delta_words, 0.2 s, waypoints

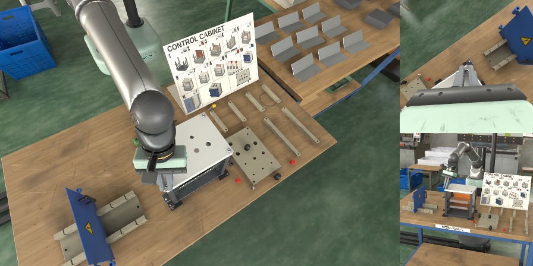R -77 510 121, 1 93 -37, -100 0 -4, 9. Base. Camera 750, 2 88 47, 100 -2 0

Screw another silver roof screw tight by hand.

R left 2 down 2 cw 26 close 9 B500500500
